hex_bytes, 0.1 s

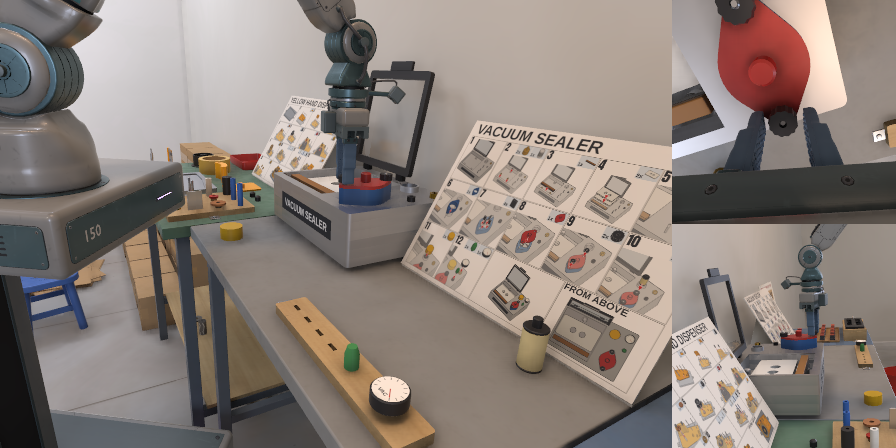R 22 173 790, 0 100 0, 24 0 -97, 33. Camera 337, 1 32 95, 100 -3 0

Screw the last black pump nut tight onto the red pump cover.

7FB7FD7FE7EF803565B40
